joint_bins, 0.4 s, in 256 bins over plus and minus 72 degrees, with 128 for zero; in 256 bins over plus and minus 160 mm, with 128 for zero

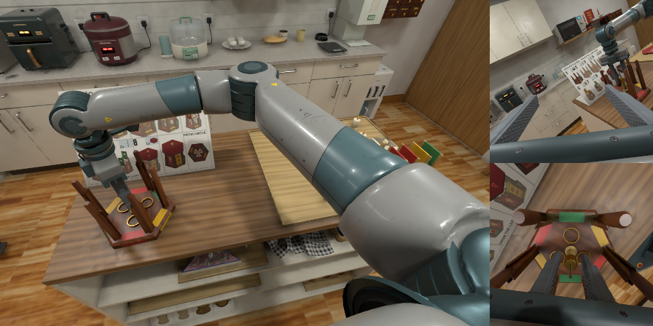R joints 89 6 -92 86 -91 88 160, 593 75 88, 0 0 -100, -98 -17 0, 40. L joints -3 41 54 119 -69 78 -52, 464 475 292, 75 -66 -7, -64 -70 -31, 128. Torso joints 721. Base. Head -28 45. Camera 127 -35 579, 63 -33 -70, -46 -89 0

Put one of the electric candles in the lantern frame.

130 128 129 128 130 130 128 79 128 128 128 128 128 128 128 255 128 128 128 128 128 128
